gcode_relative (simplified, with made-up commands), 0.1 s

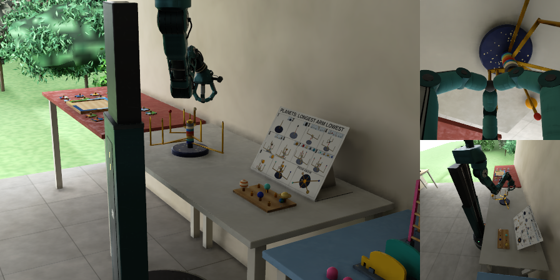R 336 397 237, 0 0 -100, -99 -12 0, 10, tips 0 -14 136, 12 7 136, -11 6 136. Base. Camera -468 -1933 769, 32 90 -28, 94 -34 0

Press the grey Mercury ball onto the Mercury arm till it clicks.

G91 G1 X-10.2 Y6.7 Z-1.1 A0.0 B0.0 C0.9 S0.0
